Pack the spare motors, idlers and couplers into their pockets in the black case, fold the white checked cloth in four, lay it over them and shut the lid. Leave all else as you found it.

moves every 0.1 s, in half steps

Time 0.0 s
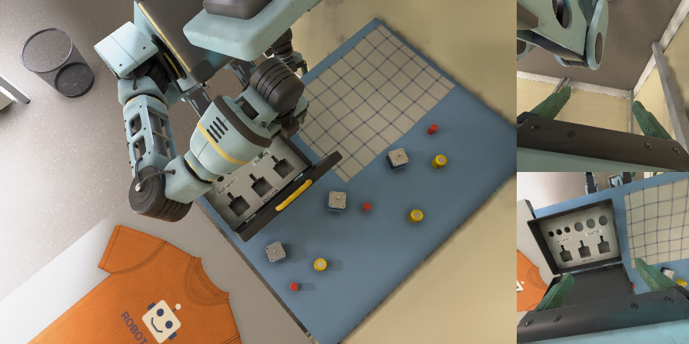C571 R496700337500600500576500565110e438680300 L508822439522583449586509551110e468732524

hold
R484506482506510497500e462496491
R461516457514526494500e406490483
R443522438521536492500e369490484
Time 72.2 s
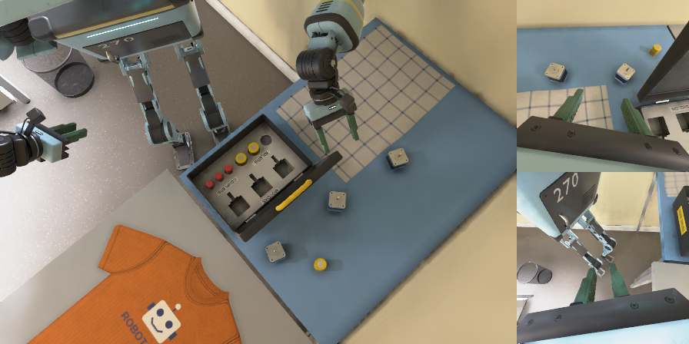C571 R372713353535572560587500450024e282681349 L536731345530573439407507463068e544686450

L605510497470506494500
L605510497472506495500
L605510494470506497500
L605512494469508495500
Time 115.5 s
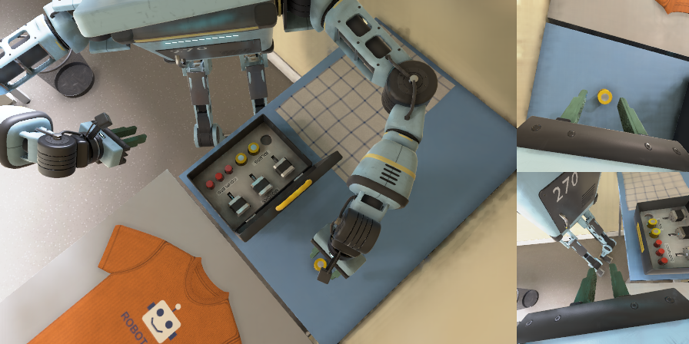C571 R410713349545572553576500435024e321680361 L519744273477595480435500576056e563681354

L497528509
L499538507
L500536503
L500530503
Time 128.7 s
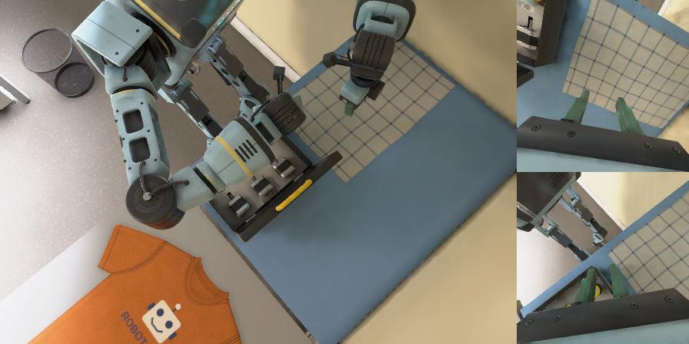C571 R494727371489586550597498525025e436682297 L543721367500600500564500577048e561671442

R564540563477494492500e606494537 L558542483499512499500
R564534566477494492500e607490546 L560540486500512500500
R563532568477494492500 L561540491500510500500
R563528568474496492500 L561542497499510499500
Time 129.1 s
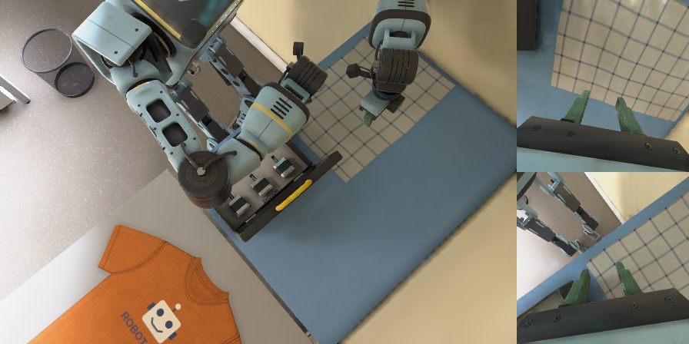C571 R508735386491594533595498530047e460680307 L557730364500600500571500571048e561676441

R564522569474496492500 L561538500499510499500
R564522572477494492500 L559540501500510500500
R564522572477494492500 L554538501500508500500
R563522570476496491500e576482600 L547536500500508500500
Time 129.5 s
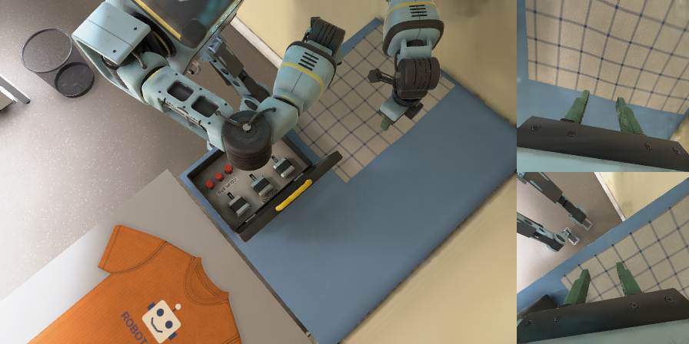C571 R522740402496599515594499535047e481678327 L569739364499600500576500565048e561681441

R563520570476494491500e570482610 L535528500499506499500
R558520566477494492500 L526524502499504499500
R539514546484498496500 L516518501
R520508522491500497500 L504512498
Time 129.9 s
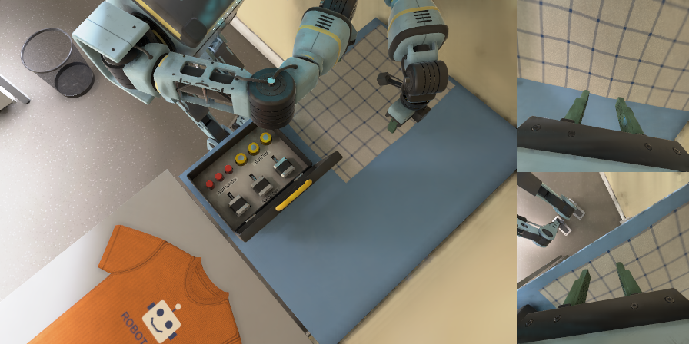C571 R532744414499600501593501537047e493676348 L574744364500600499577501563048e560683440

R509504505
hold
hold
hold
R499510499 L499510499
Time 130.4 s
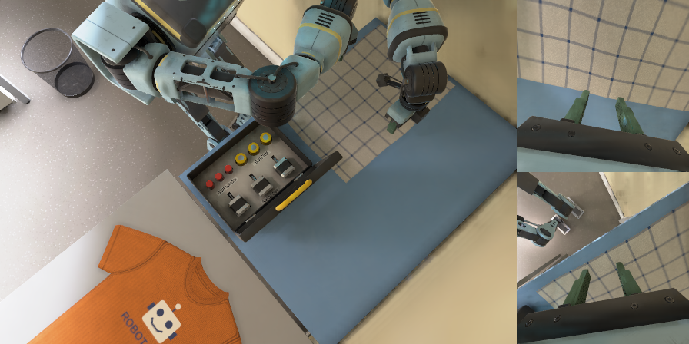C571 R533744415500600500593500537047e493676350 L574744364500600499577500563048e560684440

R500522497 L497520497
R501536493 L496536493501502499500
R501546493500502500500 L497548492
R500546494 L496546493500502500500
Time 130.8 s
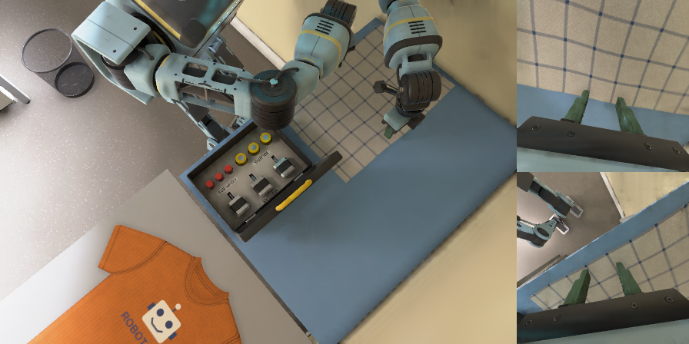C571 R533752413500600500593500537047e493680350 L573752363500600500578500563048e559688438

R500536497 L497536497
R500526500 L499524499
R500514500 L500516500
R500508500 L500508500
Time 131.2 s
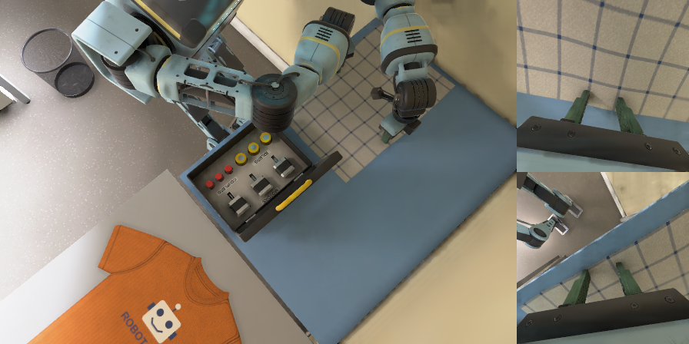C571 R533757413500600500593500537047e493683350 L573757363500600500578500562048e558690438

hold
hold
R500508500501500499493 L500508500501500501492
R500508500501502499490 L500508500501502501490
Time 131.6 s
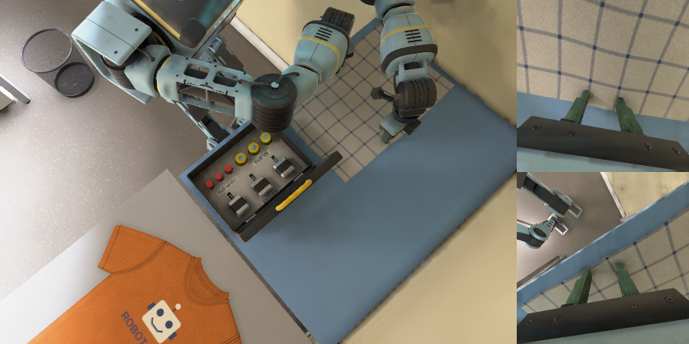C571 R533757413500600500593500536038e493683350 L573757363500600500578500562042e558691437

R501506499500502500492 L500508500500502500490
R503506500500502500490 L501508501500502500490
hold
R500506500501500499495 L501508501501500499490
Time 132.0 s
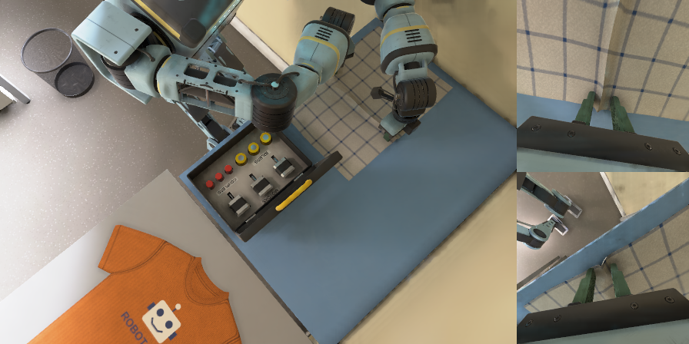C571 R533757413500600500594500535024e493683350 L573757363500600499579500561023e558691438

L501508501501502499500
R500506500501502501493 L503508500501502501495
hold
R500508500500500500493 L501508501500498500493
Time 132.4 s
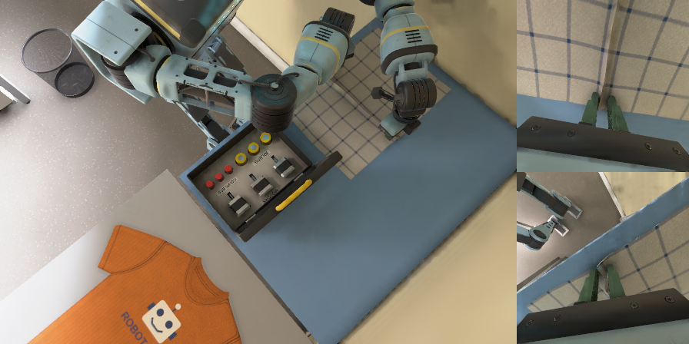C571 R533757413500600500594500535011e493683350 L573757363500600500579500561012e558691437

R500508500500498500500
R500506500500498500497 L501508501500500500496
hold
L503508500500498500500
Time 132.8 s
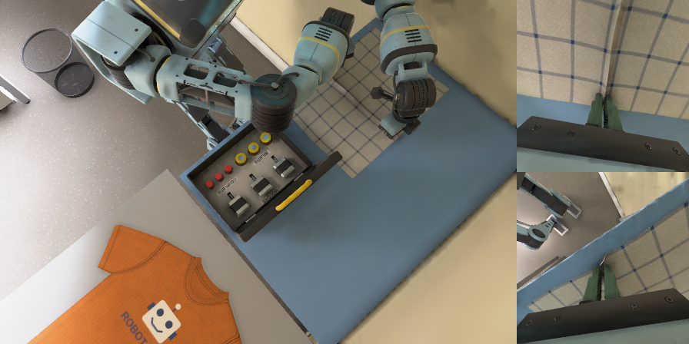C571 R533757413501600500593499536007e493683350 L573757363500600499579501561005e558691438

R499508499500498503500
hold
L501508501
L501508501503498500500
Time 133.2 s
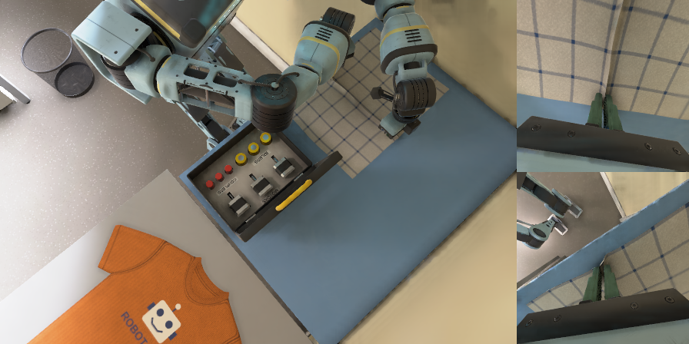C571 R533757413500600500593500536007e493683350 L573757363500600499579500562005e558691438

hold
L501508501500500500500
L501508501500500500495
hold
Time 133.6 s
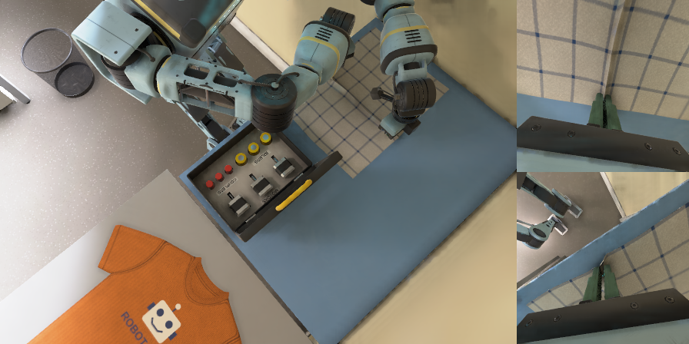C571 R533757413500600500593500536007e493683350 L573757362500600500578500562002e558691437

hold
hold
R500506500500500500500
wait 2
R494490495 L496490499
R487472485 L487472493499500501500
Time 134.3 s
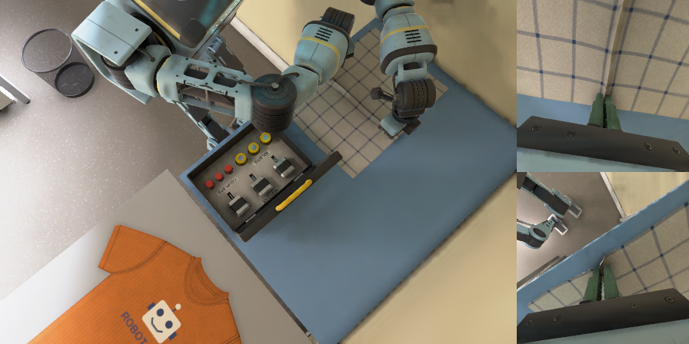C571 R533756413500600500593500536006e493682349 L572756363500600500578500562002e558690437

R479446475500500503495 L475446482496500504500
R468428467502500504500 L465428476495500506500
R462420464502498504500 L462418470495500506500
R459418464500498506500 L461416469493498507500
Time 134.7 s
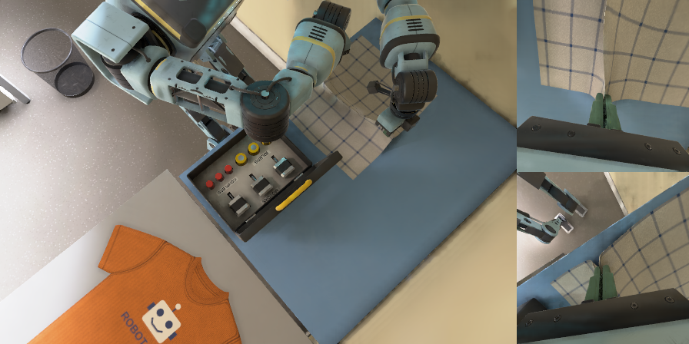C571 R527744407498600501593501537002e489674340 L567744358497600497578504562002e558684436

R458416466500500506500e469444457 L462416467492498509500
R458416466502500507500 L461416466492500512500
R457416464500500508500 L461416466492500512500
R457416464500500508500 L461416466492500509500
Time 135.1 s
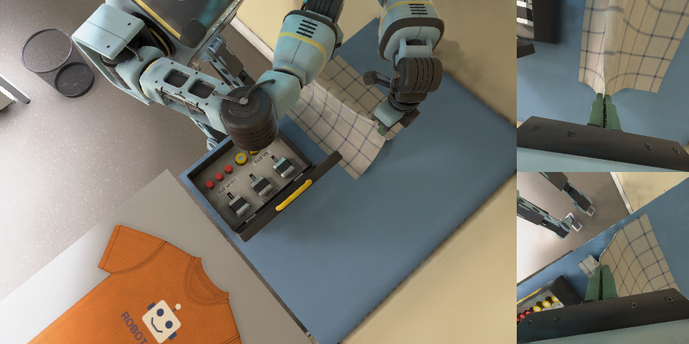C571 R517723398494600502593505537002e482663331 L557723350489599490577514562002e555676432

R458414466502500507500 L462416467492500509500
R458416466502500507500 L462416467490500510500
R459420467500500506500 L464420468492500509500
R464426468500500506500 L465426470493500507500
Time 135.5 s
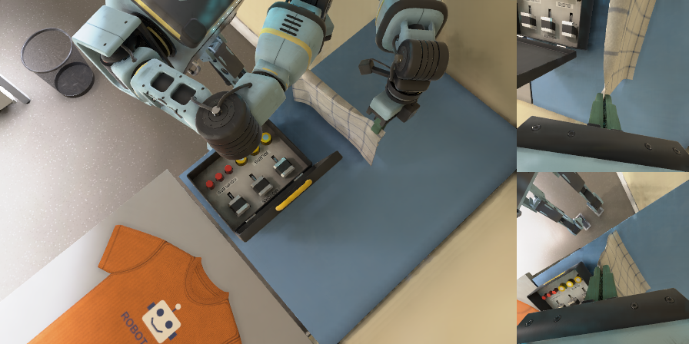C571 R508704391490599503593508537002e474655324 L549704343483597484576523561002e550667426

R472444477e473472485 L474446478495500506500
R483466486503500503500e480482489 L485466486496498504500
R493484496 L494484495
R499496499 L499496499
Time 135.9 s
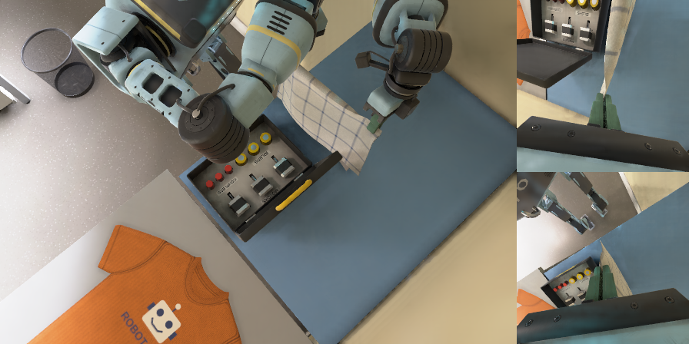C571 R504695387488599504592510537002e469651321 L545696339480596481574527561002e546663423

hold
hold
hold
hold
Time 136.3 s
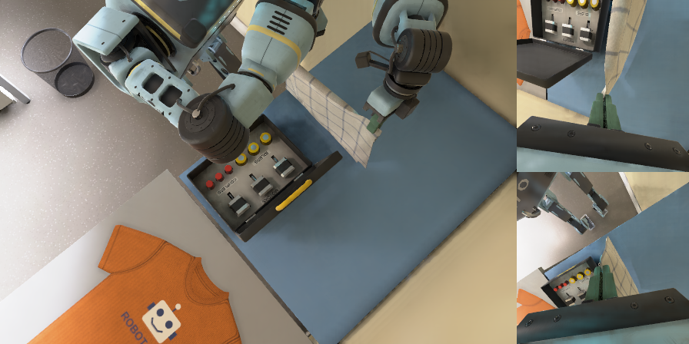C571 R504696387488599504592510537002e469651321 L545696339480596481574527561002e546663423

R507510507503500497500 L506510505501500499500
R515522514504500493500 L515522514506500497500
R526540525507500490500 L528542523510498493500
R539556534510500487500 L541558533511498488500
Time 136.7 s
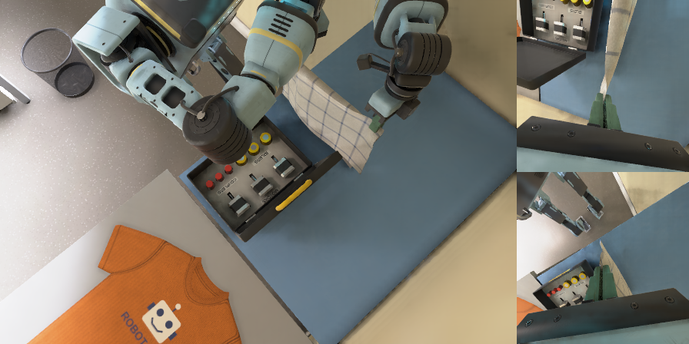C571 R507700390492599507593504537002e471654321 L548701342483597485575522563002e548665425

R545566540509500484500 L546568538512498490500
R548568543511500483500 L548570543514496488500
R547570544512498481500e524542512 L547572544517496485500
R547572544514498480500 L548570543517496485500
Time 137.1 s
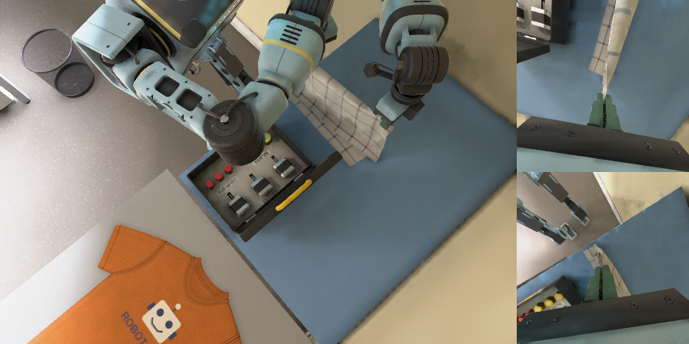C571 R517716399504599515592490538002e477663324 L559716351493600495575509566002e553671430

R548572543514500480500 L549570541517496485500
R549570544514500480500 L548572543517498485500
R549570544515500478500 L548572543517498485500
R548570543514500480500 L549570541515496484500
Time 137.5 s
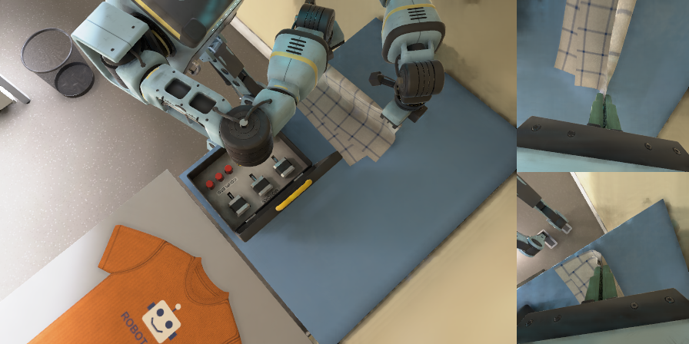C571 R526730408516596523590476537002e481675328 L568730360502600506574494567002e556677433

R548570543512498481500 L548570540515496484500
R549570544512498481500e518552528 L548570543515496487500
R548568543511500483500 L548568543514498488500
R546562541509500484500 L546562541511498488500
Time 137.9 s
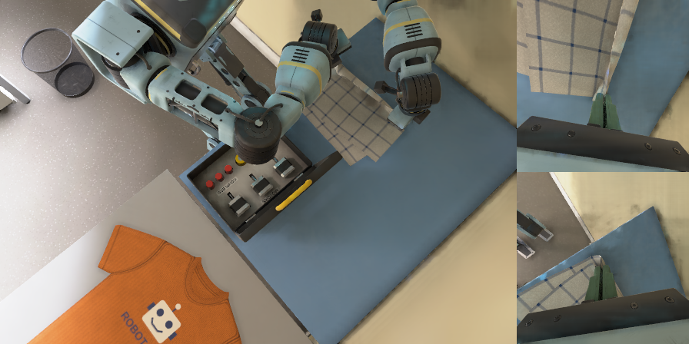C571 R537745417529590532585461534002e485687334 L578746369512598518570479568002e557684435

R545546540508500486500 L544546538510498490500
R542528534507500487500 L539528534508498491500
R530514526505500491500 L530512526505498494500
R519506518504500496500 L522504518504500496500
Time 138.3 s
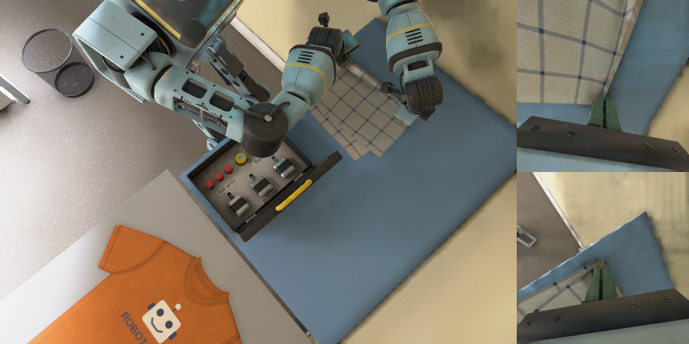C571 R546754426537585538581450532002e488694340 L588755378519595525568469567002e558687437

R512502508
hold
L500500500
hold
hold
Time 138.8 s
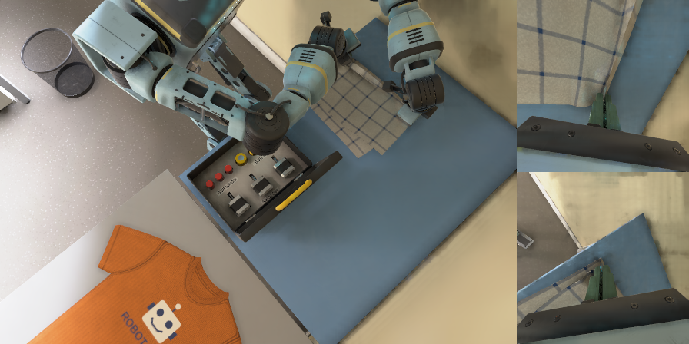C571 R548755427538584538580450532002e488695341 L589755379520594526567468566002e558687437

R500500500500500500519 L500500500500500500520
hold
hold
hold
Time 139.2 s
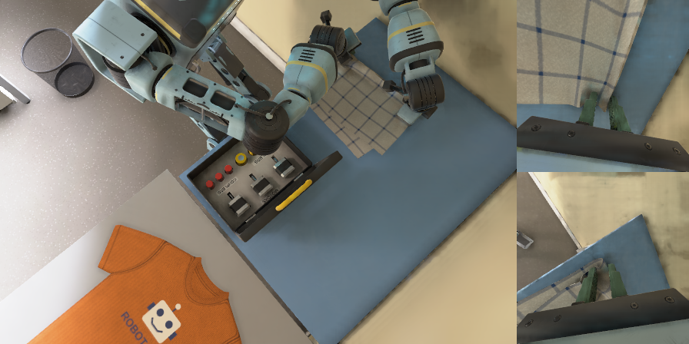C571 R548754427538584538580449532021e488695341 L589755379520594526567468566022e558687437

R499500499 L500496497
R499490499 L500486497
R500472500 L500468500
R500450500 L499450501
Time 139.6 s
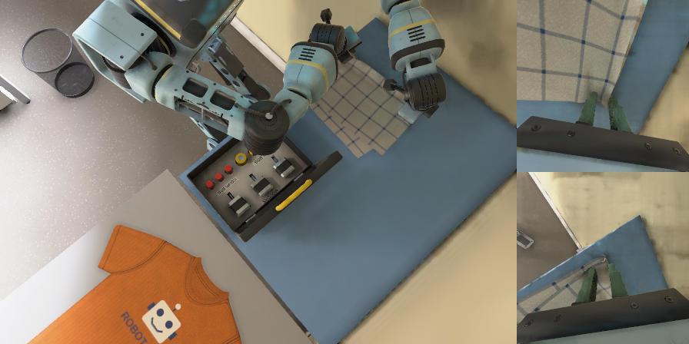C571 R548751427538584538580449532021e488693341 L589751379520594526567468566022e559685438

R500448500 L499448501
R500462500 L500460500
R500480500 L501480501
R500490500 L500492500
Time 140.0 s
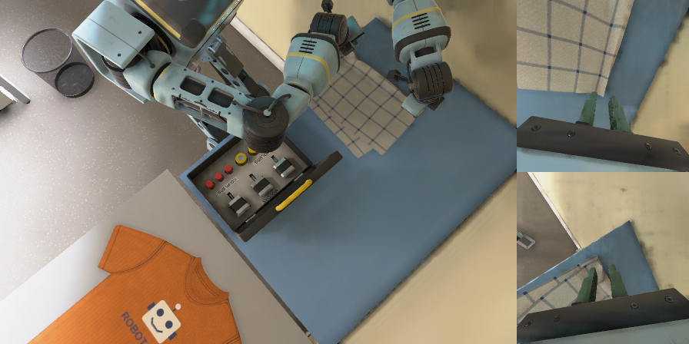C571 R548743427538584538580450532021e489688340 L589743379520594526567467566022e559680439

hold
hold
hold
R493504490496502502478 L488502492497500503478
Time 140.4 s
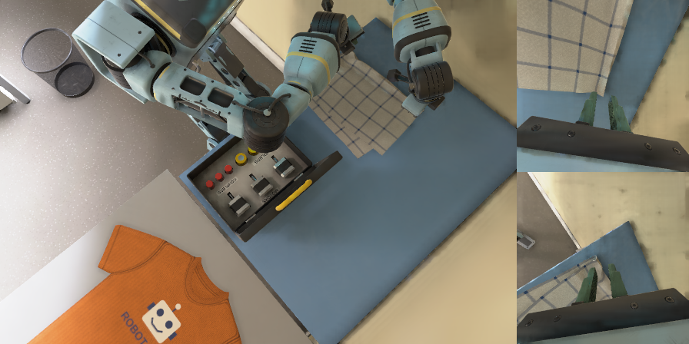C571 R548742427538585538581450532021e489688340 L589743379520595526567468566022e559680439

R484506479492502503500 L471506484496502504500
R471508464486504506500 L450508472493504507500
R462510453482506508500e492470482 L432510461489504509500
R456510445479506510500 L422510454486506512500
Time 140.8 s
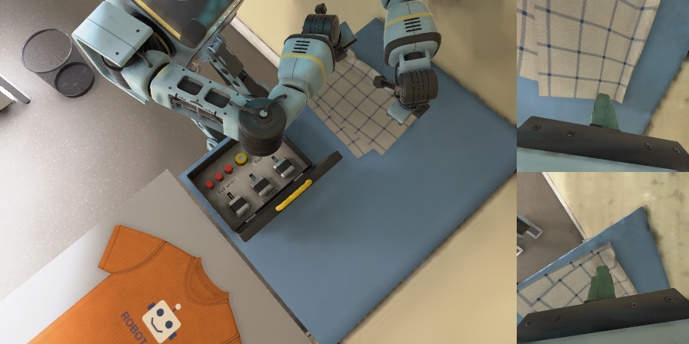C571 R541744418535590526584457534000e487684337 L577744371515597519571476566000e559681437

R454512440476506511500 L419512454486506512500e491504486
R452512441476506511500 L421512456486506512500
R452512441476506511500 L421512456486506512500
R456516447479506510500 L421512456486506512500
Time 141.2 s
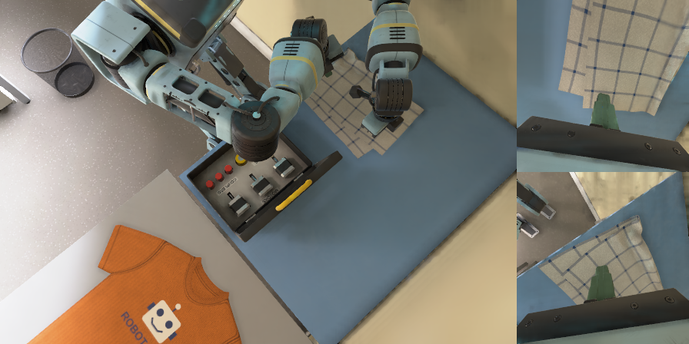C571 R530747405529595508588470537000e484679332 L559747361507599508576490565000e556683434

R463518454480506509500 L424512455486506512500
R472524465485504508500 L435518464489506509500
R481528476490502505500 L450526472492504509500
R491530489 L474534484
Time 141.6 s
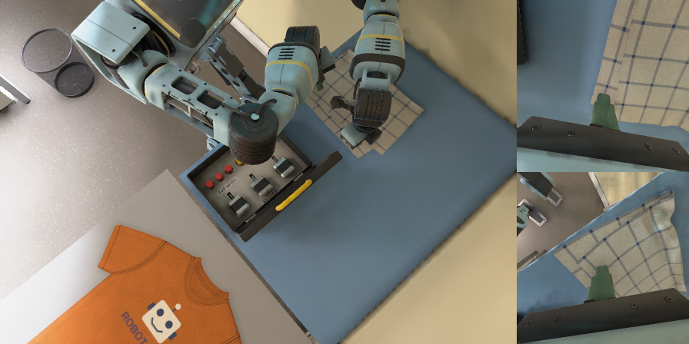C571 R525752398525597498590477537000e483678330 L546752354500600500578500562000e553687431

R497530497499500501500 L491540495
R500522500 L500530500
R501514501 L501518501
L501508501
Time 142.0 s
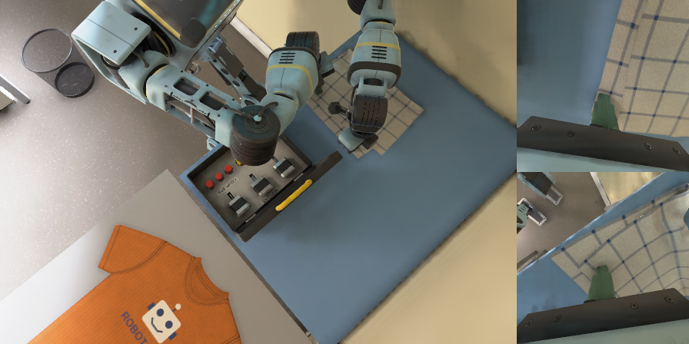C571 R525756398524597498590478537000e484681331 L546757354500600500578500562000e552691430

hold
hold
R499502501
R496502504500502500500
R493502510500506500500
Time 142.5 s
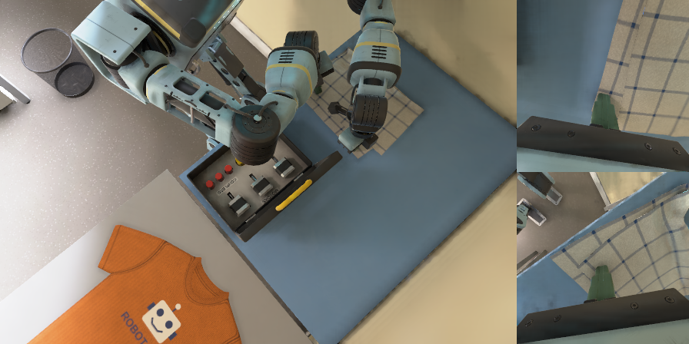C571 R524756399525597498591478536000e484681331 L546757354500600500578500562000e552691430

R490502513500506500500
R489502517501506501500
R489502517501508501500
R489502514500508500500
